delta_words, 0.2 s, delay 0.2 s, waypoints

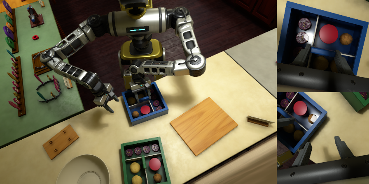R -200 790 427, 32 94 -11, -33 0 -95, 59. L -46 859 500, 12 92 -36, -95 0 -31, 59. Base. Camera 940, -8 84 54, 100 9 0

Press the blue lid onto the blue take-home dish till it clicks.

R down 1 near 2 tipaway 0 L right 1 down 13 tipaway 0 close 10 B499500500
